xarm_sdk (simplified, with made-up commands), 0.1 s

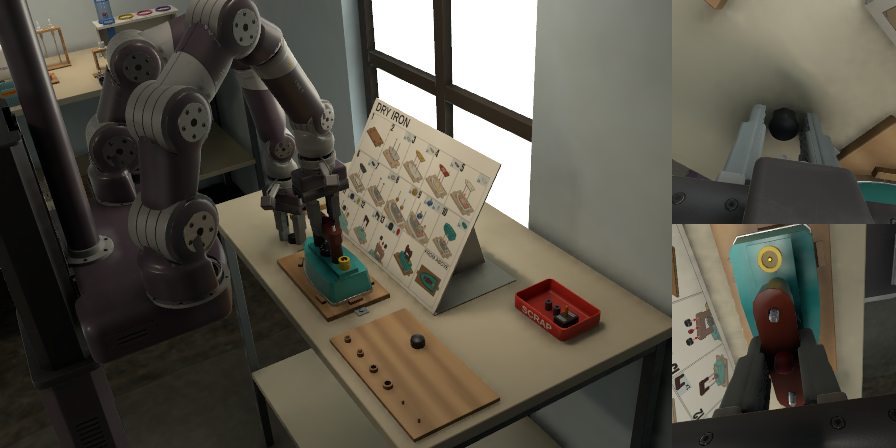R 368 -38 954, 0 0 -100, -100 -1 0, 28. L 368 151 835, 0 0 -100, 53 -85 0, 33. Base. Camera -113 -1151 1664, 36 79 -51, 88 -46 -10
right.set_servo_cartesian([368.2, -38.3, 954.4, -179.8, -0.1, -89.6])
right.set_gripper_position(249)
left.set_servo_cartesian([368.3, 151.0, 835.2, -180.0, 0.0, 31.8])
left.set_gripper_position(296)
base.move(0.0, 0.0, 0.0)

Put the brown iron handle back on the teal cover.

right.set_servo_cartesian([368.7, -38.6, 954.5, -179.8, -0.1, -89.5])
right.set_gripper_position(394)
left.set_servo_cartesian([368.6, 150.5, 835.3, -180.0, 0.0, 31.8])
left.set_gripper_position(0)
base.move(0.1, 0.0, 0.0)
